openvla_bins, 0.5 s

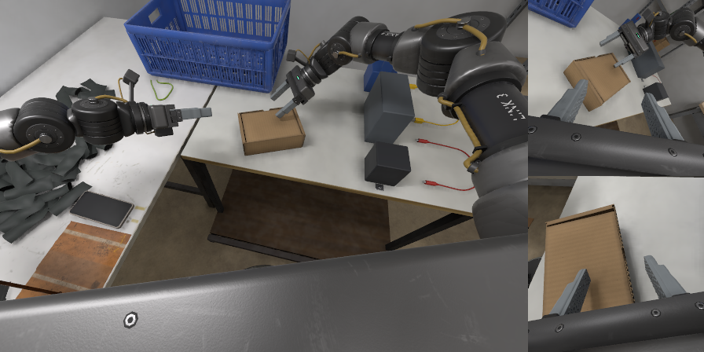R 44 -235 707, -70 48 54, -18 -84 51, 75. L -163 -162 542, 80 -25 55, 60 24 -76, 75. Base. Camera 577, 0 -51 -86

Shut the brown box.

170 126 77 127 161 158 173 128 128 128 128 128 128 173 128 128 128
